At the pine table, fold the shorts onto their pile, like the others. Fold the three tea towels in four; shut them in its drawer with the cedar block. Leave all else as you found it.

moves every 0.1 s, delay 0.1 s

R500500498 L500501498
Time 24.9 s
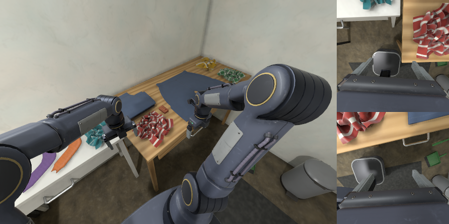C547 R537649352500600500581500558110e551539291 L447639332500600500581500558110e436547259 E464546

L498501496
L495500493501500500497
L487499488501499501500
L480499481501499501496
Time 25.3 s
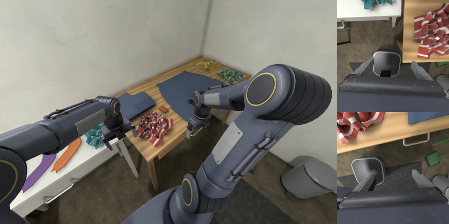C547 R537649352500600500581500558110e551539291 L446639330500600500581500558107e435547258 E464546

L473499475502498501500
L468499471502498502497
L465498468502498502500
L466498468502498502497
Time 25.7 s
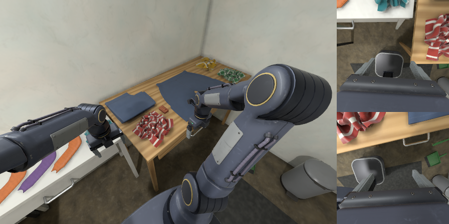C547 R537649352500600500581500558110e551539291 L432638319497600503580500561100e429541246 E464546

L465498469502498502500
L465499469502498502496
L465499468502498502500
L466499468502497502497
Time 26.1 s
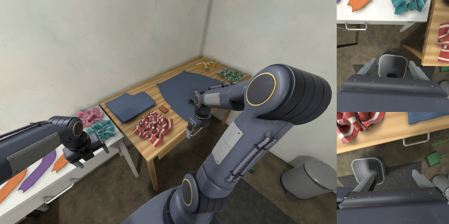C547 R537649352500600500581500558110e551539292 L418637307495600506578500563093e424539232 E464546

L466498468502498502500
L465498468502498502497
L465498468502498502500
L465499468502497502497
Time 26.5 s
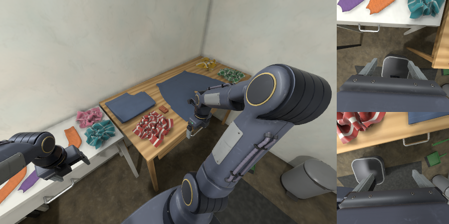C547 R537649353500600500581500558110e551539292 L403636294492599509576500565087e421538220 E464546

L466499469502498502500
L466498468502498502496
L465498468502498502500
L465498468502497502500
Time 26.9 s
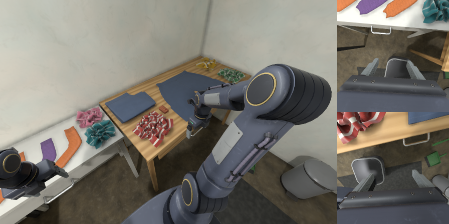C547 R537649353500600500581500558110e551539292 L389635282490599512574500567080e420538208 E464546

L468499470502498502500
L471499473502498502497
L478499479
L486499486
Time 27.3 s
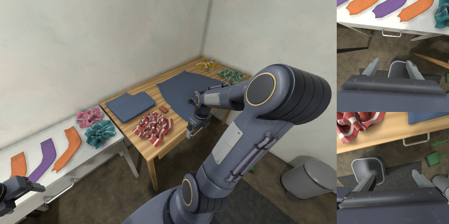C547 R537649353500600500581500558110e551539292 L377635271487598514572499569077e421538202 E464546

L493500493500499501500
hold
hold
hold
hold
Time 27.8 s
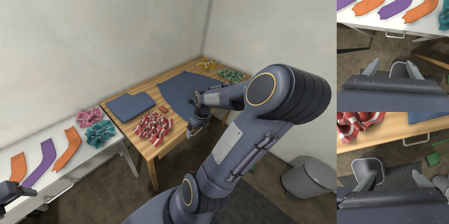C547 R537649353500600500581500558110e551539292 L375635270486598514571500570077e421538201 E464546

hold
L502501498
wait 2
L501500498
hold
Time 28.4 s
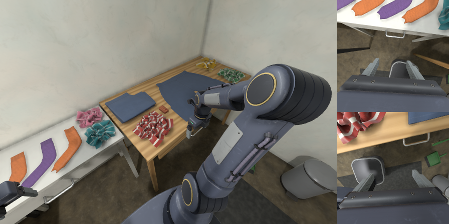C547 R537649353500600500581500558110e551539292 L375635270486598514571500570077e421538201 E464546

hold
B501497499
B505490496
B509481492
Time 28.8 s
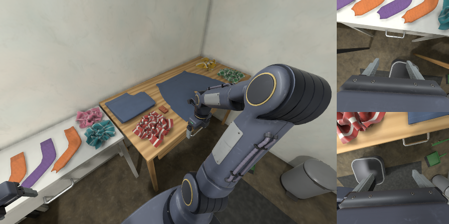C547 R538648353500600500581500558110e551539293 L375635270487598515571499570077e422538202 E464546

B514471487
R502502501 B518461483
B522453480
L502500500 B524445477
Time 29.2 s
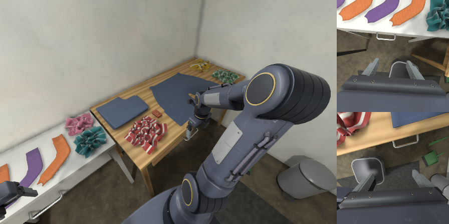C547 R538649353500600500581500558110e551539293 L375635270487598514571499570077e422538201 E464546

B526441475
B528438474
B529436473
B529435473
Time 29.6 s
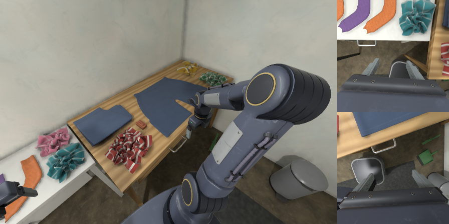C547 R537649353500600500581500558110e551539292 L375635270486598514571500570077e421538201 E464546

B529435473
B527439474
B525444476
B522451479
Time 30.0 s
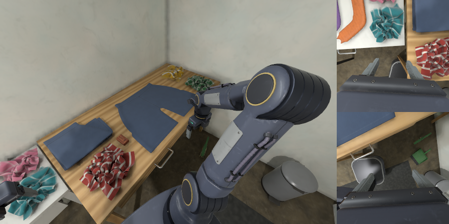C546 R537648354500600500581500558110e551539294 L375635271487598515571499570077e421538203 E464546

B519458482
B516466486
B512476490
B507487494
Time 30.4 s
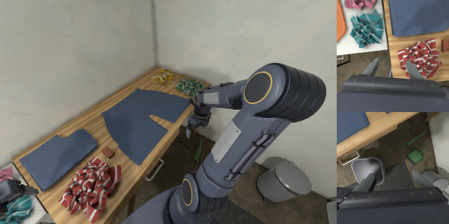C547 R537649355500600500581500558110e551539295 L375635271486598514571500570077e421538204 E464546

hold
B500499499
B500499500
B501497499
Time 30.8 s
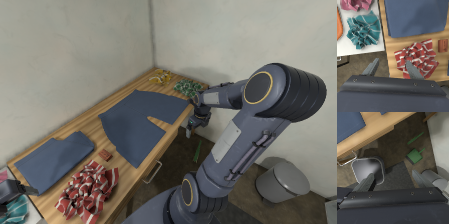C546 R538648355500600500581500558110e551539296 L375635272487598514571499570077e421538205 E464546

B502496499
B502496498
B502496498
B502495498
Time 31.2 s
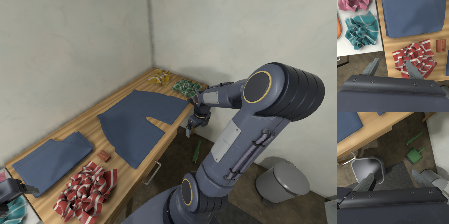C546 R538649355500600500581500558110e551539296 L375635272487598514571500570077e421538205 E464546

B503493497
B504492497
B504492497
B504492497
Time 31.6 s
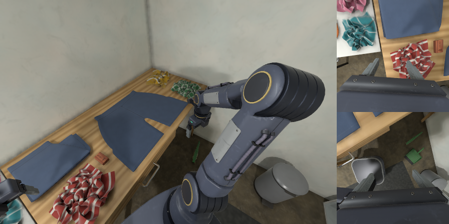C546 R538649355500600500581500558110e551539296 L375635272486598514571500570077e421538204 E464546

B504491496
B504490496
B505490496
B505490495
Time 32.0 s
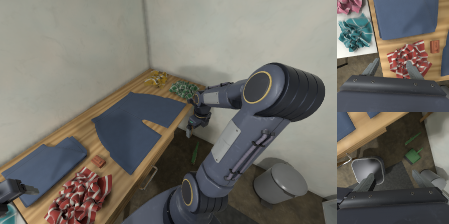C546 R538649355500600500581500558110e551539297 L375635272486598514571500570077e421538205 E464546

B505490495
B505490495
B505490496
B505490496
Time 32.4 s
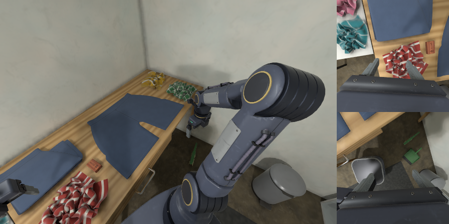C546 R538649355500600500581500558110e551539296 L375635272487598514571500570077e421538205 E464546

B505490496
B504490496
hold
R500500499 L500501499
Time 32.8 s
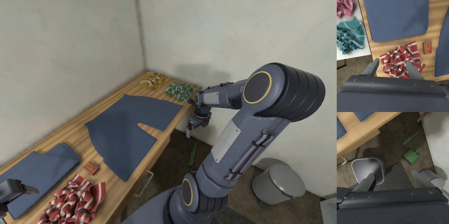C546 R538649355500600500581500558110e551539296 L375635272486598514571500570077e421538205 E464546

hold
L501500500
hold
hold
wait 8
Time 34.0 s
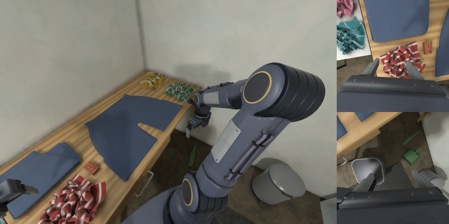C546 R537649355500600500581500558110e551539296 L375635272487598514571500570077e421538205 E464546

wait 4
B500501500
B499503501
B500500500
hold
B501498499
